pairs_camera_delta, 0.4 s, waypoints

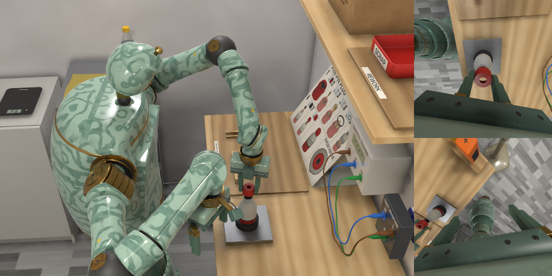R 8 231 1157, 2 78 63, -55 53 -64, 110. L 128 153 1459, 1 78 63, 97 14 -19, 37. Base. Camera 1216, -2 -78 -63

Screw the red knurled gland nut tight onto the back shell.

R: position x=+0 y=+0 z=+0 | L: position x=+0 y=+1 z=+2 rotation rx=-0.1 ry=+0.0 rz=+0.0 grip=-9 | base forward=+0 left=+0 turn_left=+0.0
